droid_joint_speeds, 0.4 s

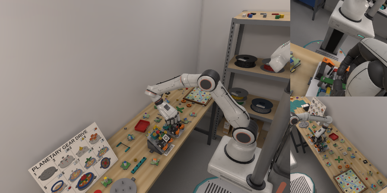R joints -4 34 86 -42 119 155, 532 -9 86, 0 -18 -98, -99 13 -2, 1, tips 24 50 155, 26 83 157, 9 61 104, -14 58 91, -31 56 82. Torso joints 504. Base. Camera 3 916 1004, 54 -65 -54, -80 -60 -8

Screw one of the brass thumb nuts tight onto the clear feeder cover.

[0.00, -0.02, 0.00, -0.01, 0.02, -0.02, 0.99, 0.000, 0.000, 0.000, 0.000, 0.000, 0.000, 0.000, 0.000, 0.000, 0.000, -0.002, 0.004, 0.002, -0.003, 0.005, 0.000, 0.000, 0.000, 0.000]
